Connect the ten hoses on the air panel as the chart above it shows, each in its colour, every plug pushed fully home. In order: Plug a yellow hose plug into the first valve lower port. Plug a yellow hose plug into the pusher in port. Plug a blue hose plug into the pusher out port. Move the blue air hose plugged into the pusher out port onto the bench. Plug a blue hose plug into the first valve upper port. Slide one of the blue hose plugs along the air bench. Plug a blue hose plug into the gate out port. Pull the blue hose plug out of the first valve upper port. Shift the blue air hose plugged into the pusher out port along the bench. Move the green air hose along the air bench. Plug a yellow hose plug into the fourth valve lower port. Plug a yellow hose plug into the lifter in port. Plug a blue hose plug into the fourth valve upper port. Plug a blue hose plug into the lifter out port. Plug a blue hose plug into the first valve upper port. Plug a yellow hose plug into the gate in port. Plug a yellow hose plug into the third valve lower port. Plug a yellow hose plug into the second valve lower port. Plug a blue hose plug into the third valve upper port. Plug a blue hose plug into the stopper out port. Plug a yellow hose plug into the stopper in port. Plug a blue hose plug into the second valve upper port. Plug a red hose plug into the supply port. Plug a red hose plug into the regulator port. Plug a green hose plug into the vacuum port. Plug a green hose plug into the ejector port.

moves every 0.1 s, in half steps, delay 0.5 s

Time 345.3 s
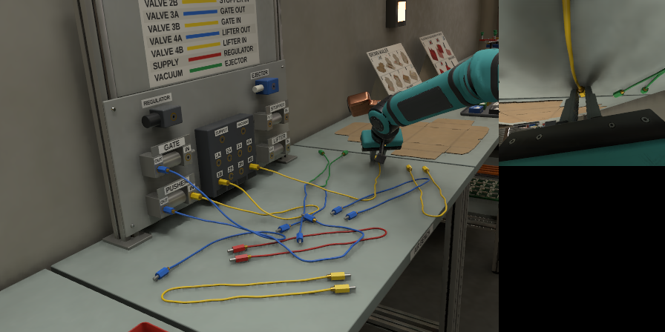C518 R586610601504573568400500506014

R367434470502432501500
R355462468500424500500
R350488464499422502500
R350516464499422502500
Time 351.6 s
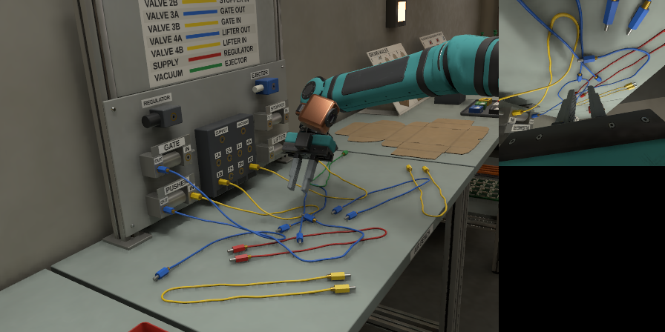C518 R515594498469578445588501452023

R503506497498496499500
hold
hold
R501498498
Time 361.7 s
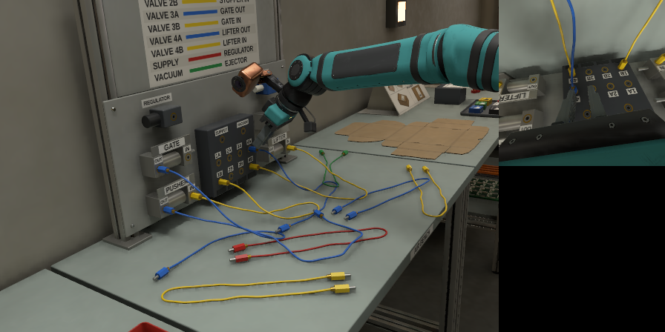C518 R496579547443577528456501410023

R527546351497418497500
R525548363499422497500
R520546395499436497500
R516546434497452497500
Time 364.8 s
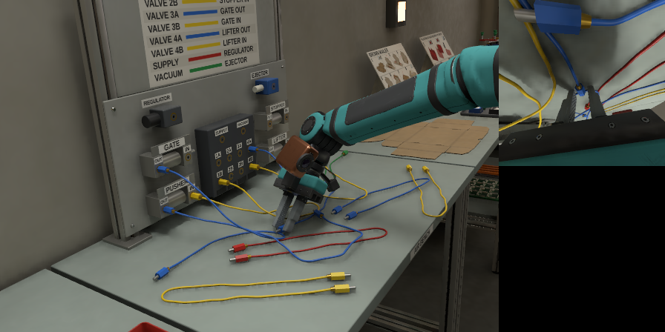C518 R504611488453579460565500424023

R513498506
R519498513
R524498516
R523496518
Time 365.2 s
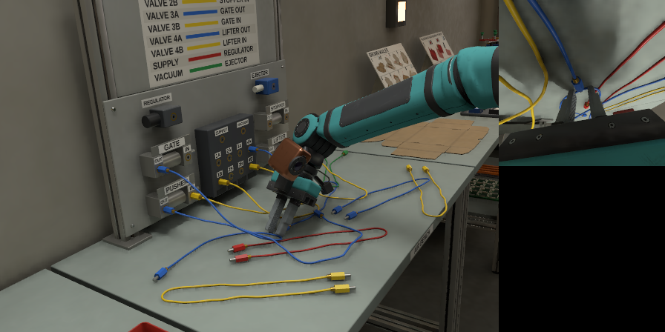C518 R500611485453579460565500424023

R523496518
R522498516
R521498513
hold
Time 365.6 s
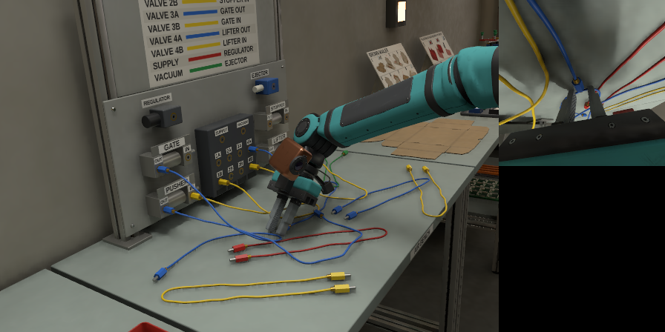C518 R501611485453579460565500424023

hold
hold
hold
hold
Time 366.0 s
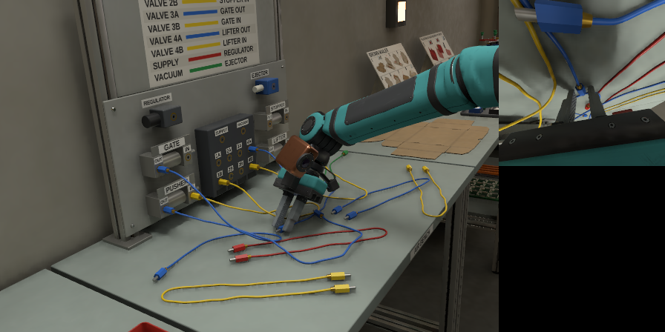C518 R505611489453579460565500424023

hold
hold
R503496499500500500477
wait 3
R503494499
R503484499
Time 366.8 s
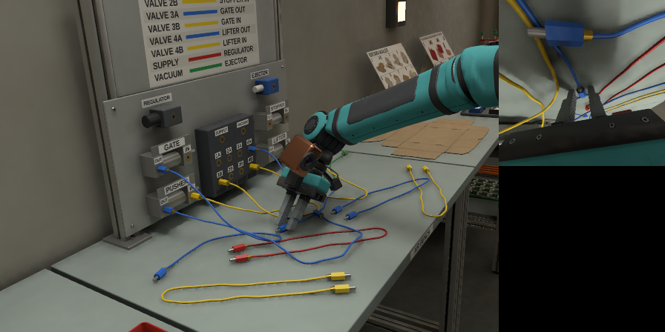C518 R506611490453579460565500424023

R503470499
R502452501
R502446501
R502452501
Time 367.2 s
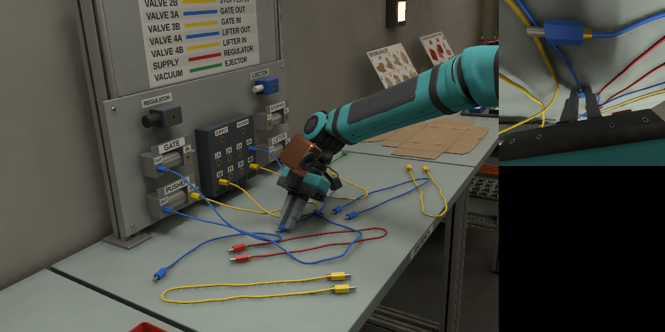C518 R506611490453579460565500424014

R503468499
R501482498
hold
hold
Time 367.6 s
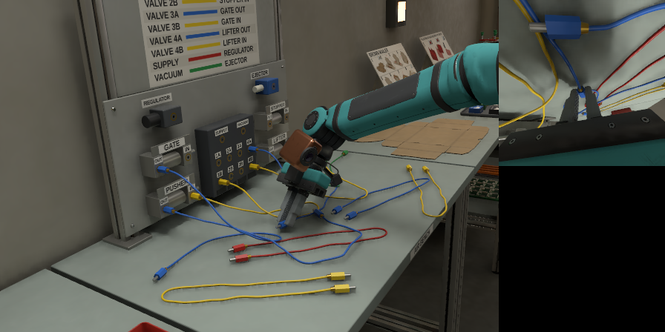C518 R507607490453579460565500424014

hold
hold
hold
hold
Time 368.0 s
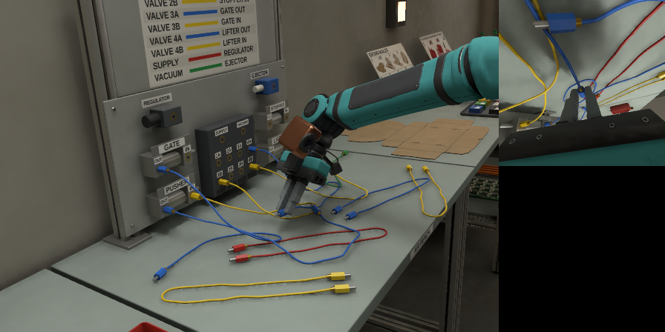C518 R506601490453579460565500424014

R503482499
R503464503500502500500
R505436523500514500500
R508418547500530500500
R513410587499548502500
R518412616499558502500
R521422640499564502500
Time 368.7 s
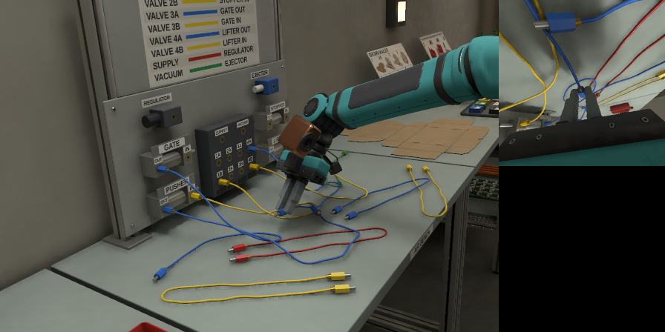C518 R506601490453579460565500424014

R521434651502568501500
R523456658502570501500
R524480662502572501500
R523510664502572501500
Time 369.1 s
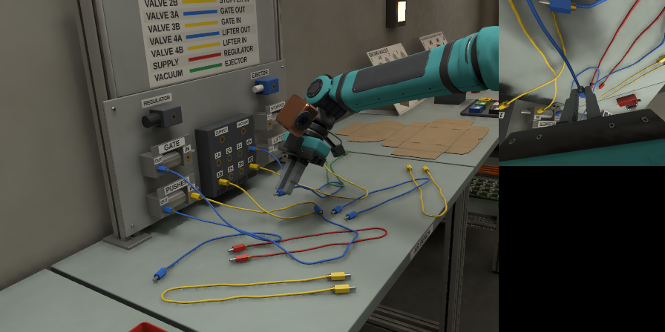C518 R507589496449579467554500416014

R524534662504572501500
R525552658504570499500
R525562652504568501500
R520568642502566501500
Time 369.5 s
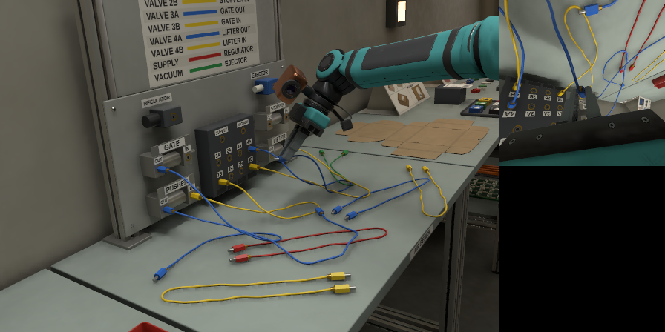C518 R510578520440579487519499402014

R511568624502560501500
R502560589503546499500
R495546553503532499500
R492528523
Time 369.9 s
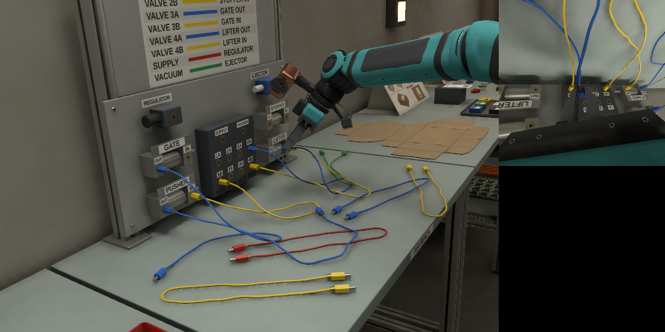C518 R514582547440579512479499402014

R496512505502508501500
hold
R501500498
hold
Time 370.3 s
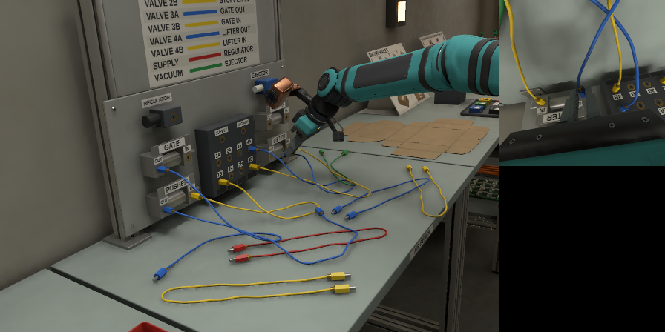C518 R516594570448579533445499416014

hold
hold
hold
R492496510499500497500
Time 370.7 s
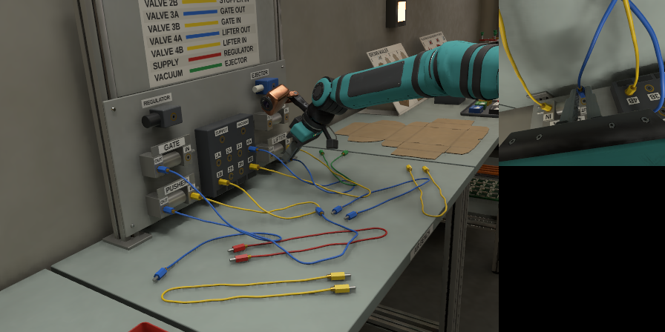C518 R515596572450578536441500419014

R482494521499500496500
R474496527
R473496525499500497500
R477494520
R480494516
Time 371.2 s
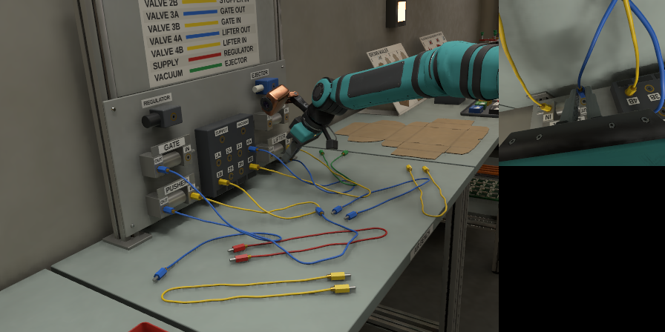C518 R515597572450579536441500419014

R483496513
R484496511
R485498512
R485498512
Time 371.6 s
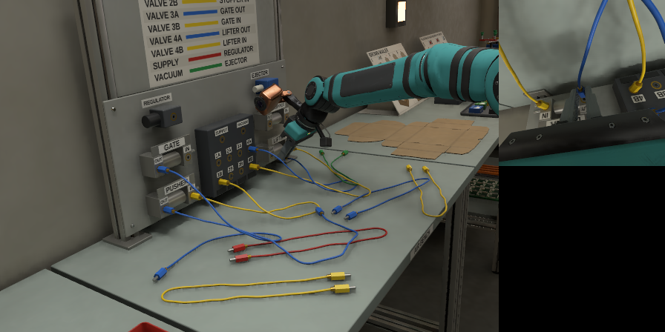C518 R511597576452580536441500419014

hold
hold
R497498503
R500498500
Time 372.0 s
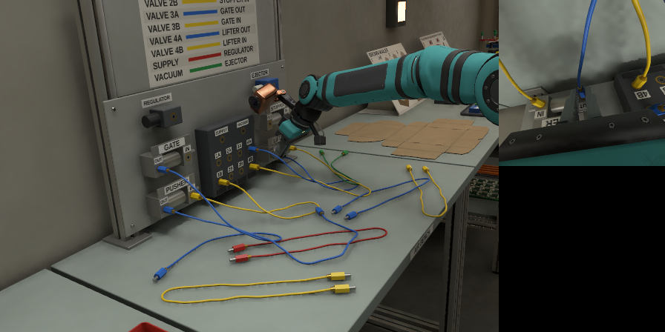C518 R508596578452581535441500419014

hold
hold
hold
R500498500502500501514
R500498500502500501509
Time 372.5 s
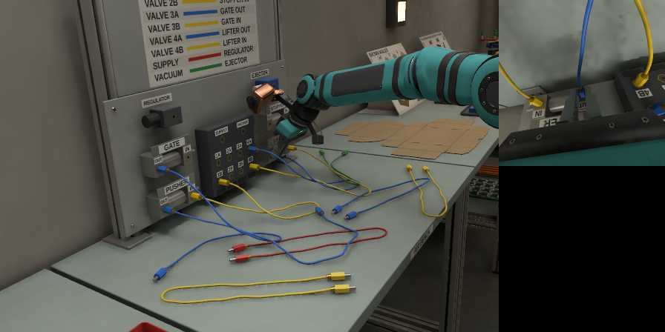C518 R507596579452581534441500419014

hold
R501494498
R506492494
R515490488
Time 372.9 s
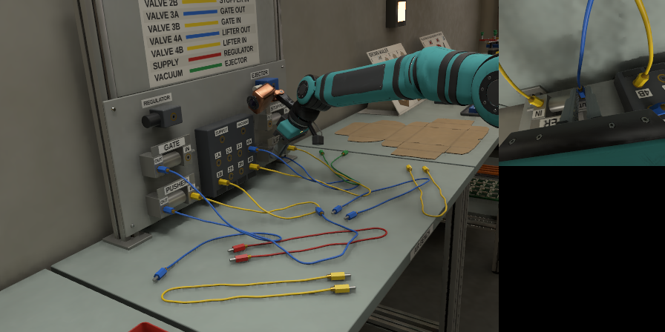C518 R507596579452580535441500419022

R531474477500502500500
R545450467500504500500
R553434448502512501500
R554428425501526503500
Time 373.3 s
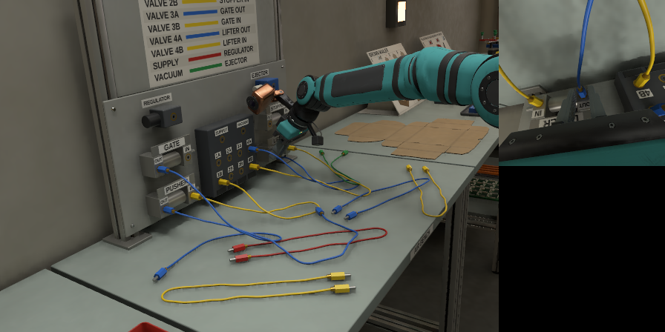C518 R507596579452580535441500419023

R548450400503536503500
R539478378503542503500
R531508365504542501500
R526524359504540501500
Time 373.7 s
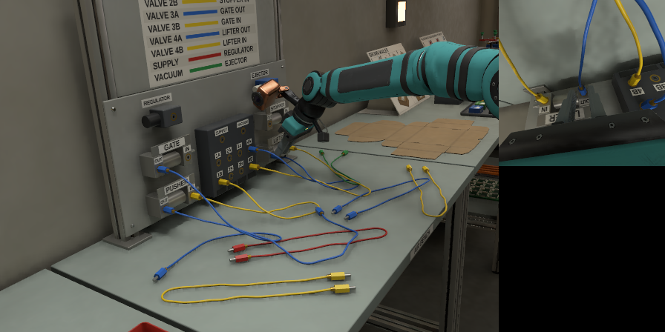C518 R512592575452580536440500420023

R526530359504540501500
R527530357503540503500
R527530357503540503500
R525530356504540501500
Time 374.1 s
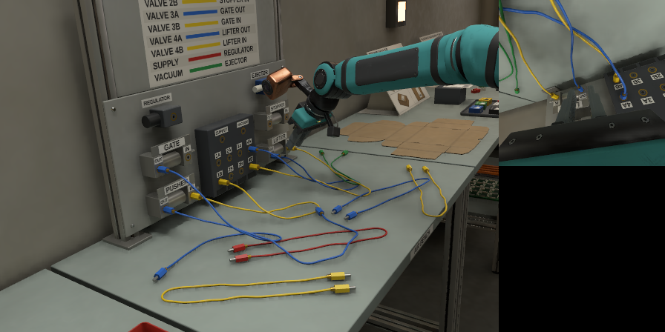C518 R519585559459579546425500433023

R524532365504540501500
R522534377502538501500
R519536405502532501500
R513538441502522501500
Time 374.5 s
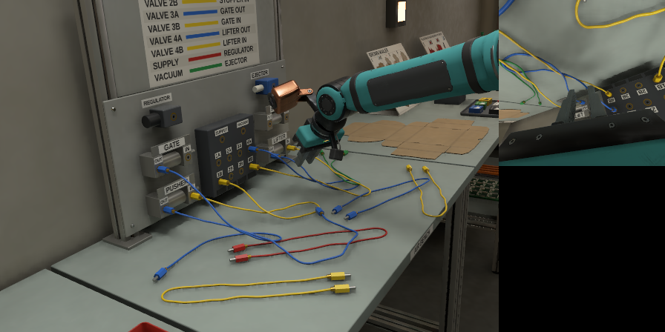C518 R524590536470577556412501452023

R507530473500514500500
hold
R501506498
R503498499500500500500
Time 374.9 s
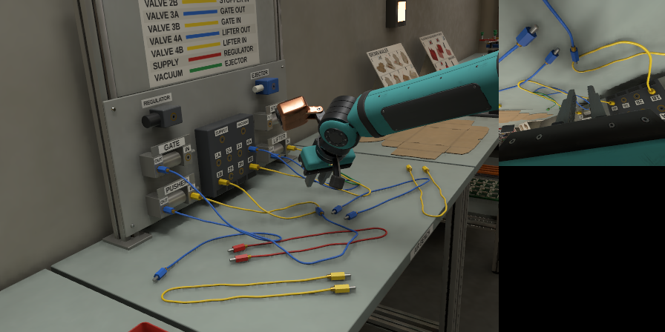C518 R528596512484575564403500475023

hold
R503498499
hold
hold
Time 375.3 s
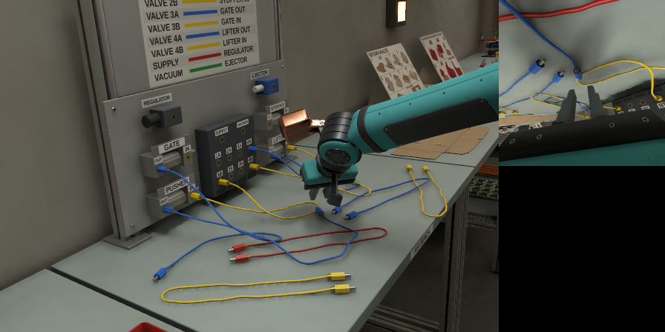C518 R528601509488575565402501481023

hold
R503508499499500502497
R504522499
R504538499
R504544499
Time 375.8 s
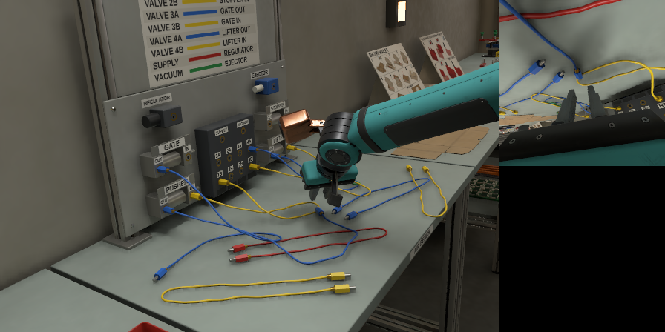C518 R528601509488575565402501481023

R503542499
R503532499498500499500
R503518499
R503508499500500500480
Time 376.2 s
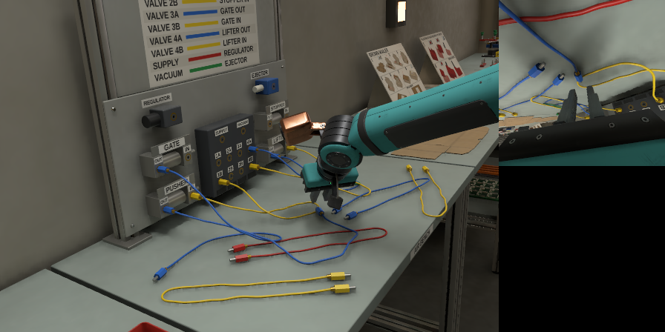C518 R529603509487575565402500481020

hold
hold
hold
R501496498
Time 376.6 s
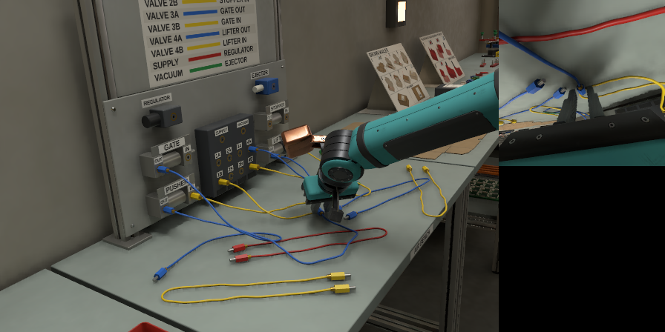C518 R529610509487575564402500481020

R501484498
R501466498
R498432499500498500500
R491402503500492500500
R456388511500476500500
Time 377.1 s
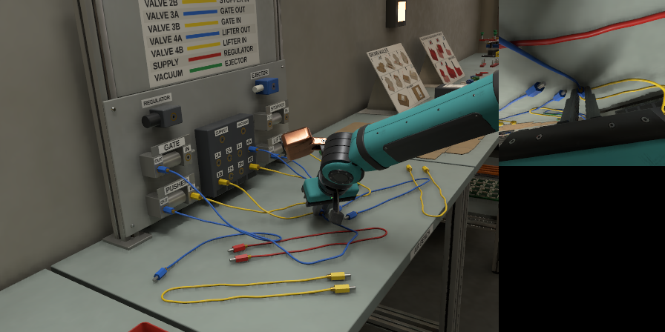C518 R529611509487575565402500481012

R419394521500456500500
R382416530500438500500
R361438536499428502500
R353458537501424503500
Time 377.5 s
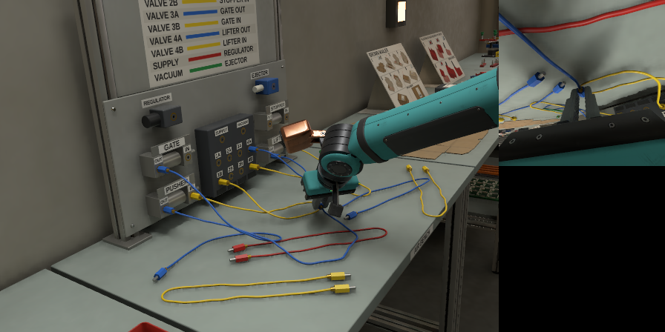C518 R529604509487575565402500480012

R349474540501426503500
R359486543501438503500
R375492547499452504500
R406496540499470504500
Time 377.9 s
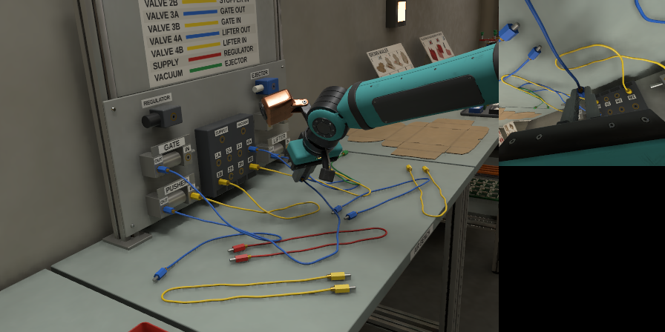C518 R515588512473576559410501457012

R439498532
R468498519
hold
hold
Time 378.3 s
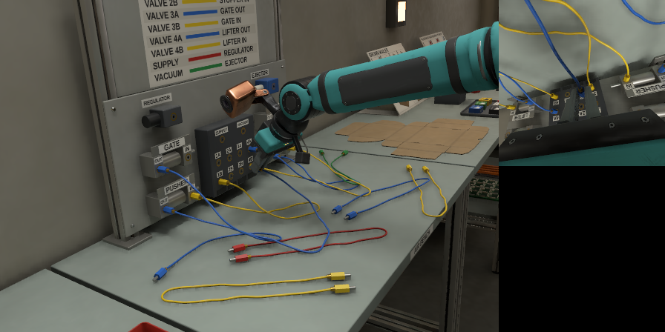C518 R491584519452576544433501426012

hold
hold
hold
hold
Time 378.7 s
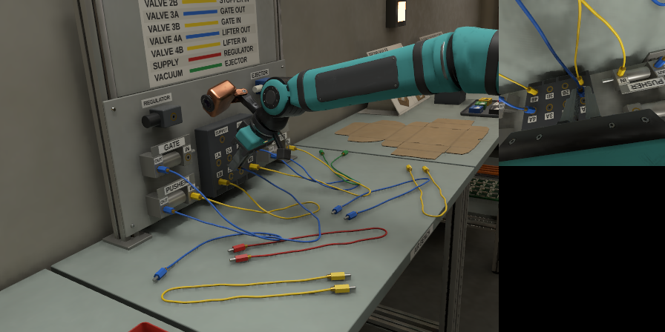C518 R480584524447576539441500419012

R494494511
R484494522
R477494530
R476496528
R478496520
R482494515502500501500
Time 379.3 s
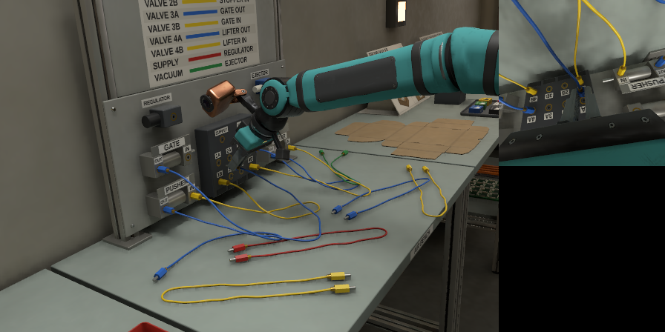C518 R480584524447575539441500419012

R483496513
R485496514
R485496514
R485496512
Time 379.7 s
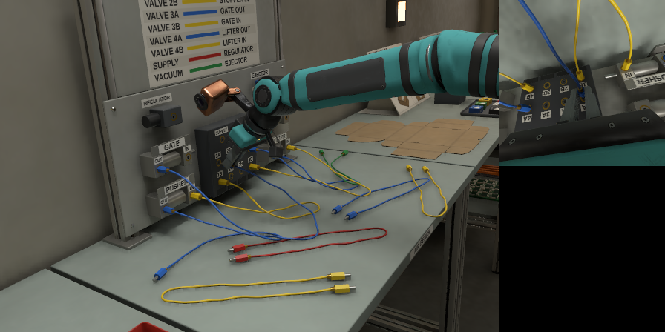C518 R475584529447576539441500419012

hold
hold
R497498503
R499498502
